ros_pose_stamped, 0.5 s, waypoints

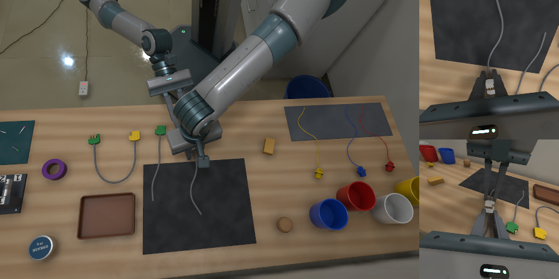R 602 437 818, 41 75 -51, 88 -48 0, 21. L 641 510 814, 0 0 -100, 88 -47 0, 21. Camera 820 653 1513, -33 -18 -93, -64 76 8
right_pose: {position: {x: 0.6025, y: 0.4368, z: 0.8180}, orientation: {x: -0.748, y: -0.444, z: -0.425, w: 0.251}}
right_gripper: {position: 0.0209}
left_pose: {position: {x: 0.6411, y: 0.5099, z: 0.8143}, orientation: {x: 0.857, y: 0.515, z: -0.001, w: 0.002}}
left_gripper: {position: 0.0207}

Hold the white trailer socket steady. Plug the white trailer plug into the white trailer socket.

right_pose: {position: {x: 0.6073, y: 0.4471, z: 0.8167}, orientation: {x: -0.748, y: -0.444, z: -0.425, w: 0.252}}
left_pose: {position: {x: 0.6373, y: 0.5036, z: 0.8150}, orientation: {x: 0.857, y: 0.515, z: -0.002, w: 0.001}}
